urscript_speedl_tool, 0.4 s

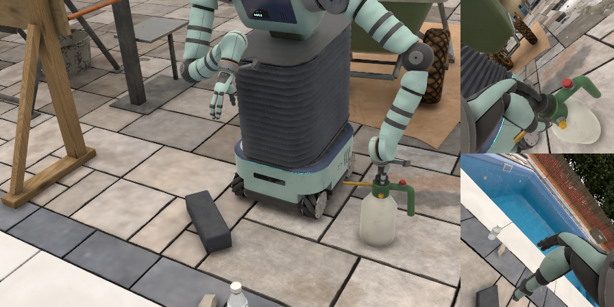R -70 713 1450, 0 100 0, -53 0 -85, 81, tips 13 -10 103, 18 89 104, 3 90 105. L 444 1018 1464, 1 100 2, -23 2 -97, 36, tips 12 -15 104, 18 -63 105, 4 -63 105. Camera 1301, -4 52 86, 100 8 0

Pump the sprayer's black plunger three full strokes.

speedl(in_tool([0.001, 0.000, 0.000, 0.00, 0.00, 0.00]), a=5) # right
rq_move(0) # right
set_thumb([0.000, 0.000, 0.000]) # right
set_index([0.000, 0.000, 0.000]) # right
set_middle([0.000, 0.000, 0.000]) # right
speedl(in_tool([0.002, -0.001, -0.086, 0.00, 0.00, 0.00]), a=5) # left
rq_move(136) # left
set_thumb([0.000, 0.000, 0.000]) # left
set_index([-0.002, -0.003, 0.000]) # left
set_middle([0.000, 0.000, 0.000]) # left
